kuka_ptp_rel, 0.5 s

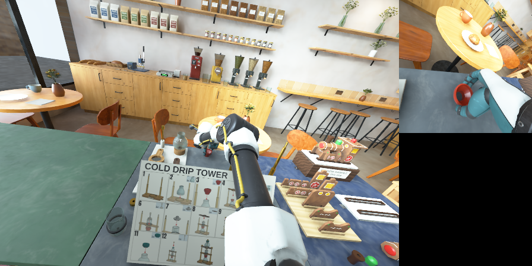R joints -52 120 60 95 -40 96, 429 -778 798, 0 0 -100, -3 -100 0, 51, tips 15 14 124, 24 80 125, 7 79 125, -9 40 58, -21 40 52. Torso joints 204. Base. Head -57 23. Camera 131 -84 1323, 42 -77 -47, -83 -54 15

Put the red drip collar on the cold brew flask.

PTP_REL {A1 27.02, A2 -9.12, A3 10.09, A4 -16.28, A5 -12.70, A6 -10.70}
GRIP(35.9)
SET_thumb({thumb_x 1.2, thumb_y 1.1, thumb_z -0.1})
SET_ring({ring_x -0.9, ring_y 0.7, ring_z -0.7})
